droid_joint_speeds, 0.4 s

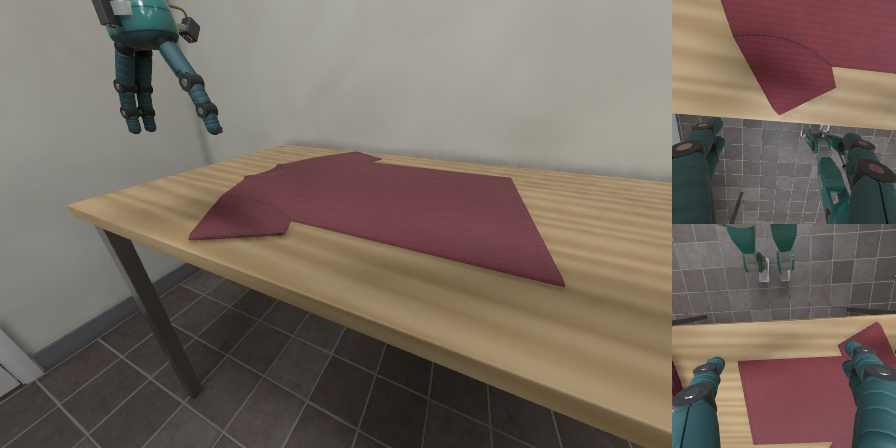R joints 115 25 -53 94 101 -110 8, 365 72 301, 0 0 -100, 0 100 0, 126, tips 0 -75 146, 12 74 147, -12 74 147. L joints 81 100 -61 109 -75 85 -57, 418 405 181, 0 -4 -100, 5 -100 4, 126, tips 0 75 145, 12 -74 147, -12 -74 147. Torso joints 448. Base. Head 26 29. Camera 187 40 217, 79 38 -48, 43 -90 0

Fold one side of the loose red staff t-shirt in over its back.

[0.00, 0.00, 0.00, 0.00, 0.00, 0.00, 0.00, 0.00, 0.000, 0.000, 0.000, 0.000, 0.000, 0.000, 0.000, 0.000, 0.000, 0.24, -0.11, -0.36, 0.00, -0.12, -0.09, 0.01, 0.00, 0.000, 0.000, 0.000, 0.000, 0.000, 0.000, 0.000, 0.000, 0.000, 0.000, 0.000, 0.000, 0.000, 0.00, 0.00]
